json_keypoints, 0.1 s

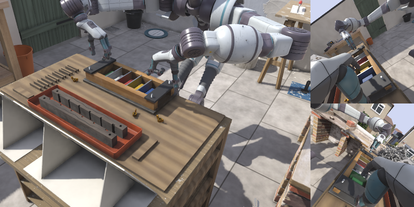R 717 -188 955, 1 8 -100, 0 100 8, 67, tips 21 13 153, 29 103 155, 6 98 153. L 718 180 958, -2 -8 -100, -1 100 -8, 85, tips 21 14 152, 22 -129 153, 8 -54 93. Base. Camera 1564 713 1571, -67 -44 -60, -58 81 4
{"right": {"points": [715.9, -197.1, 1074.3, 716.9, -231.5, 951.4, 717.1, -144.6, 957.9], "thumb": [21.2, 13.1, 153.2], "index": [29.2, 103.4, 154.9], "middle": [5.6, 97.9, 153.5]}, "left": {"points": [719.8, 189.2, 1077.5, 717.5, 232.1, 953.7, 718.3, 127.3, 962.0], "thumb": [21.4, 13.8, 151.8], "index": [21.8, -129.2, 152.9], "middle": [8.2, -54.3, 92.9]}, "base": [0.0, 0.0, 0.000]}

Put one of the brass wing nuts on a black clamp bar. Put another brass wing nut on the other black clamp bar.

{"right": {"points": [715.9, -197.1, 1074.3, 716.9, -236.1, 951.1, 717.1, -140.0, 958.3], "thumb": [21.3, -9.9, 153.2], "index": [22.2, 126.4, 153.9], "middle": [7.6, 55.9, 107.5]}, "left": {"points": [719.8, 189.2, 1077.5, 717.5, 231.8, 953.8, 718.3, 127.6, 962.0], "thumb": [21.5, 13.7, 151.8], "index": [22.0, -129.4, 152.6], "middle": [8.4, -54.2, 93.3]}}
